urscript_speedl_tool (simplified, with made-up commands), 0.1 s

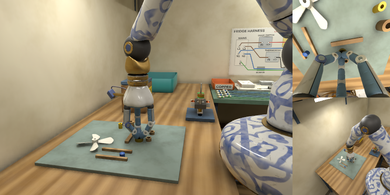R -26 255 594, -1 100 0, 80 0 60, 1, tips 0 -8 146, 7 5 146, -7 5 146. Base. Camera 290, 0 24 97, 100 1 0

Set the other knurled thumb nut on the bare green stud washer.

speedl(in_tool([-0.032, -0.016, 0.000, 0.00, 0.00, 0.00]), a=5)
rq_move(255)
set_thumb([0.000, 0.000, 0.000])
set_index([-0.006, -0.011, -0.002])
set_middle([0.000, 0.000, 0.000])
set_base([0.000, 0.000, 0.00])
